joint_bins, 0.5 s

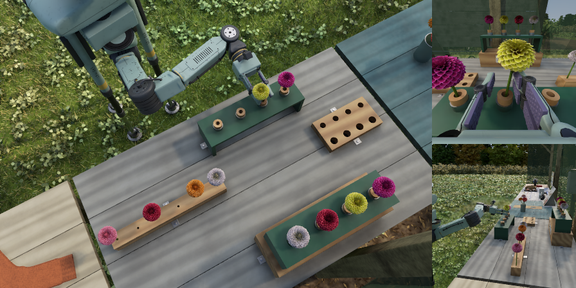R joints 19 114 -81 112 -146 105 94, 787 244 163, 97 -19 -14, -19 -98 0, 34. Torso joints 441. Base. Camera 1174 -209 1212, -31 19 -93, 63 78 -5

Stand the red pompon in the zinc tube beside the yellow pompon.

133 128 131 134 129 130 129 72 128 128 128 128
